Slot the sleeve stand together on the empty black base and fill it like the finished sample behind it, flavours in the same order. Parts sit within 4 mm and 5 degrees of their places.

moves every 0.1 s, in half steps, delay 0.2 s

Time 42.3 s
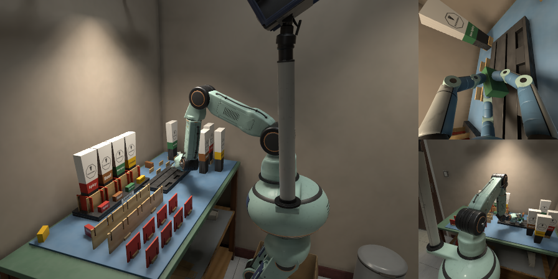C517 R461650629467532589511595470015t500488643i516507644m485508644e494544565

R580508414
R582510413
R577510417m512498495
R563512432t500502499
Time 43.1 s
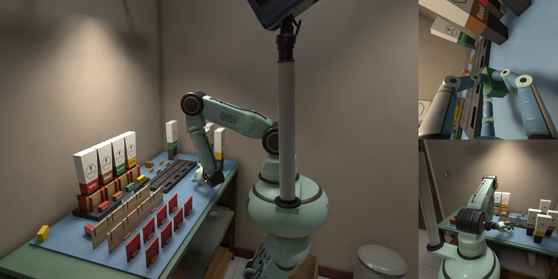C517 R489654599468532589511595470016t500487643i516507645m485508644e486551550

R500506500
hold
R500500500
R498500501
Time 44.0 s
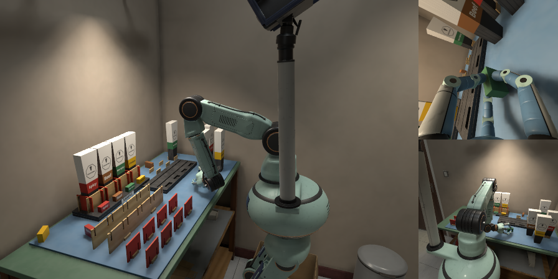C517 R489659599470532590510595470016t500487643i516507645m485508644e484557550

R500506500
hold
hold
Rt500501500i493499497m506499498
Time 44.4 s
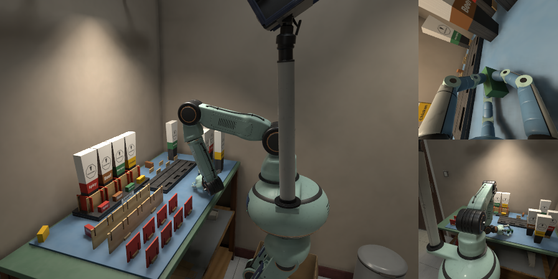C517 R489662599470532590510595470016t500487643i516507645m485508644e483559550

Rt500500501i499500500m501500500
Rt500498500i502501500m498501500
Rt500496500i503502500m497502500
Rt500490500i506504500m494504500
Rt500490502i506505501m493505501
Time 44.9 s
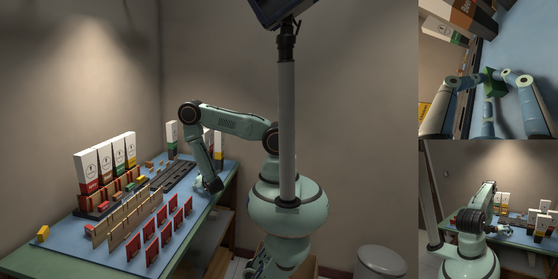C517 R489662599470532590510595470019t500486643i518508645m483508644e483559550

Rt500491503m495504502
hold
Rt500497501i501501501
hold
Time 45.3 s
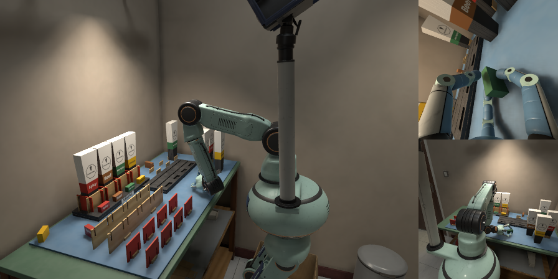C517 R489662599470532590510595470038t500474646i524513646m476513646e483559550

Rt500499500
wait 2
R500470500t500494500i504503500m496503500
R500440500498502504500
R498432501485510522500t500496500
R495440503474518543500m498501500
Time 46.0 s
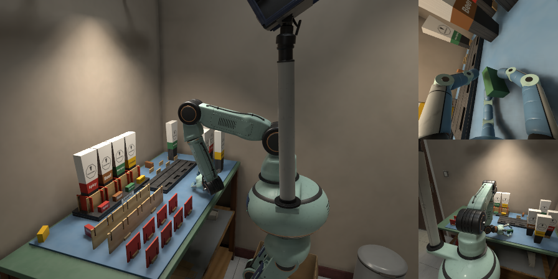C517 R489658599470532590510595470044t500469646i526515647m474515646e485552549

R495450503466524554500
R495462503464528555500
R497472502462530554500
R497476502462532554500
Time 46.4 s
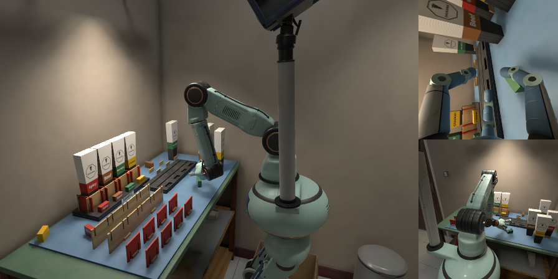C517 R488646599471540587476584452050t500467646i528516647m472516646e494533549

R498480501463536553500
R499484503464538550500
R497486502463538548500
R497486502463540548500
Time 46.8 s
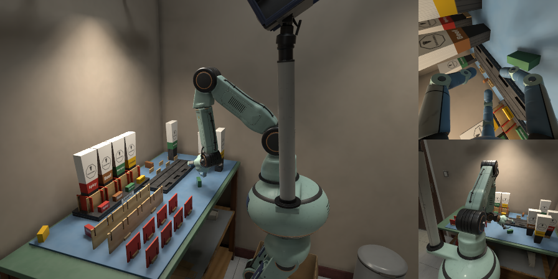C517 R487642600474553581434551445050t500467646i528516647m471517646e503520550

R498488501465542547500
R498490501467544546500
R499492503468544541500
R499492503469542538500
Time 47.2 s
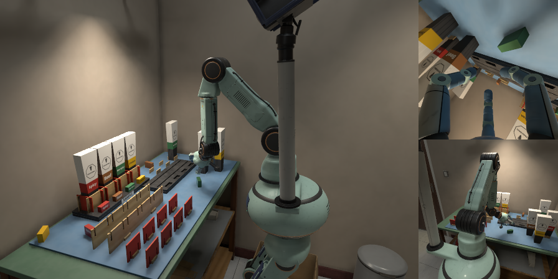C517 R487639600476564573408509462050t500467646i528516647m471517646e512512550

R500494500473540534500
R500496500477536529500
R498498501481530522500
R501498502483526519500
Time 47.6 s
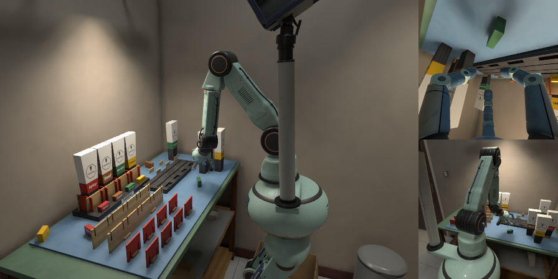C517 R487638600479572565403478493050t500467646i528516647m471517646e517507550

R500498500487522517500
R500498500489520513500
R500498500490518510500
R500500500490516510500
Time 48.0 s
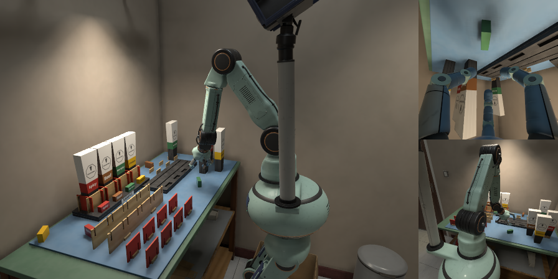C517 R487638600480577561408464514050t500467646i528516647m471517646e520505550

R501500502491516512500
R501500502492516509500
R498498501492514509500
R497498499492514509500
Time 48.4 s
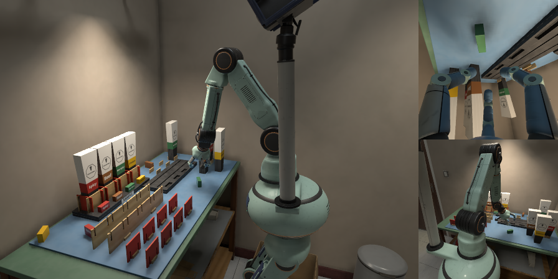C517 R487638600481580557414459529050t500467646i528516647m471517646e521504551

R500498500493514508500
R500500500493514508500
R500500500492514507500
R501500502492514507500
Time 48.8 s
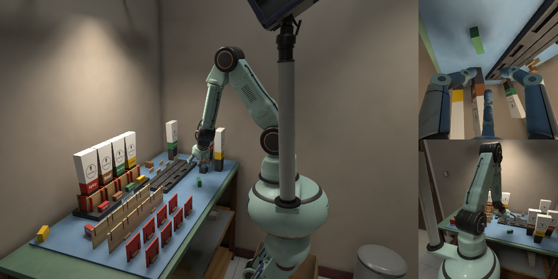C517 R487637600482582555420455540050t500467646i528516647m471517646e523504551

R501500502493514508500
R500500500493516508500
R500500500492516507500
R500500500491514508500
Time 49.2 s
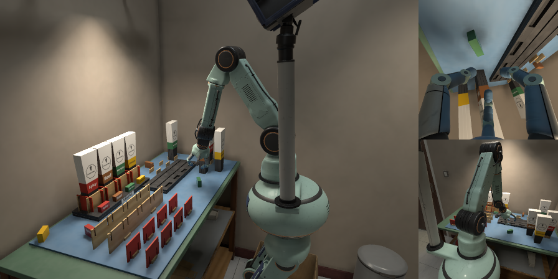C517 R487637600483583552428453551050t500467646i528516647m471517646e523503551

R500500500493514508500
R500500500493516508500
R500500500492516507500
R501500502492514507500
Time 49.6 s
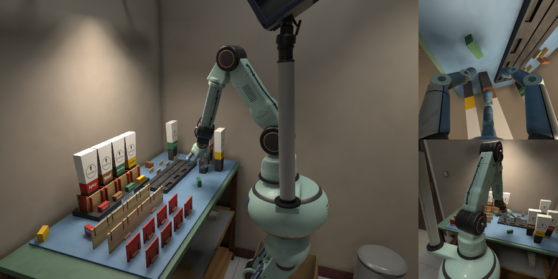C517 R487637600484585549437452561050t500467646i528516647m471517646e524503551

R501500502492514507500
R500500500492516507500
R500500500492516507500
R500500500492516507500
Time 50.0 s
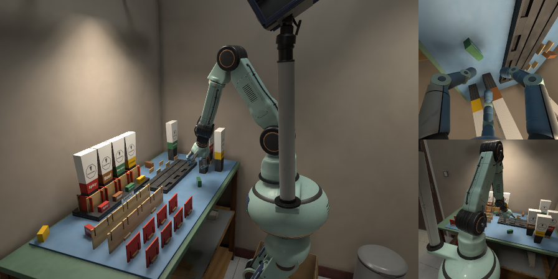C517 R487638600485587546447453571050t500467646i528516647m471517646e525502552

R500500500492518507500
R500500500492518507500
R501500502492518507500
R501500502494516506500
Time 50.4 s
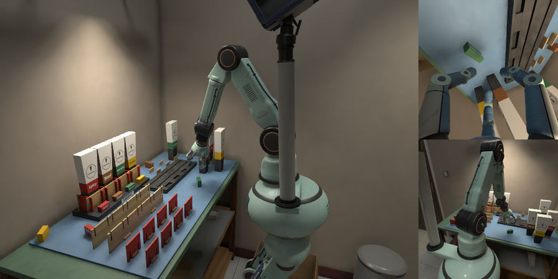C517 R487638600486589543459455580050t500467646i528516647m471517646e526502552

R500500500496510505500
hold
hold
R500502500495512503500
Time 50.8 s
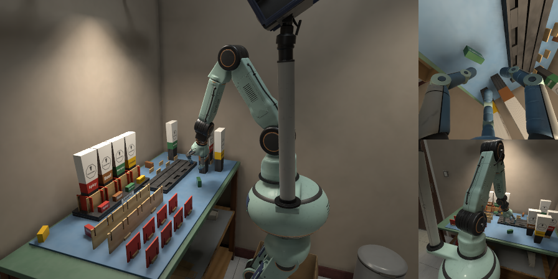C517 R487638600486590541469457585050t500467646i528516647m471517646e526502553

R500502500491526508500
R501502502487532510500
R501502502487534510500
R500504500485538511500
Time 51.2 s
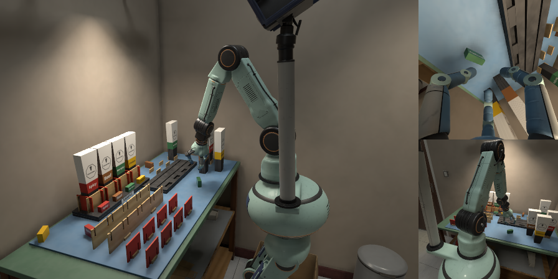C517 R487638600488592538481460590050t500467646i528516647m471517646e526502553

R500504500482546513500
R503506501480556514500
R501508502479562512500
R503512501478566510500
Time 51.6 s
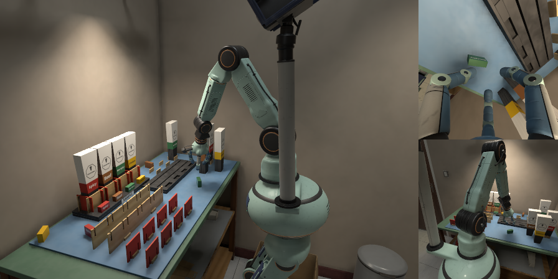C517 R487639600490595530514471595050t500467646i528516647m471517646e526503555

R503512501478568510500
R504516502477570508500
R504520502478572506500
R504526502481570504500
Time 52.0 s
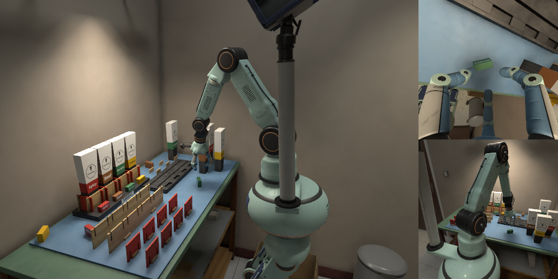C517 R488641600495598518560489579050t500467646i528516647m471516646e525505560

R505532504482570501500
R505540504483566498500
R506546503485556497500
R506540503492532498500
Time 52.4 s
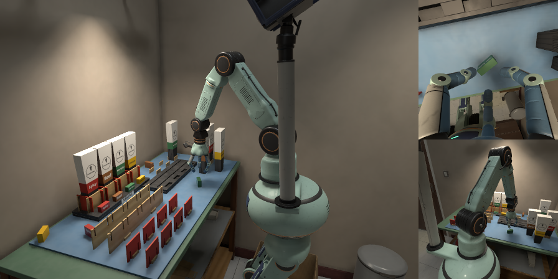C517 R489647601499600505592499539050t500467646i528516647m471516646e522511566

R503528501497512499500
R500514500
hold
R500500500
